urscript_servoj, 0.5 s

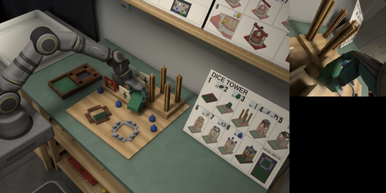R joints 5 44 -11 85 -40 41 93, 555 -203 89, 0 0 -100, 24 -97 0, 51, tips 13 5 105, 21 68 105, 6 69 105. Torso joints 579. Base. Camera -192 -1021 1119, 51 53 -68, 72 -70 0
servoj([0.0797, 0.7739, -0.1976, 1.4828, -0.6969, 0.7181, 1.6169])
rq_move(95)
set_thumb([0.013, 0.005, 0.105])
set_index([0.021, 0.068, 0.105])
set_middle([0.006, 0.069, 0.105])
set_torso([0.579])
set_base([0.000, 0.000, 0.0000])

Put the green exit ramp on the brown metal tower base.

servoj([-0.1285, 0.5592, -0.1662, 1.4816, -0.6336, 1.0814, 1.7104])
rq_move(142)
set_thumb([0.014, 0.026, 0.103])
set_index([0.020, 0.058, 0.104])
set_middle([0.005, 0.058, 0.103])
set_base([0.000, 0.000, -0.0003])
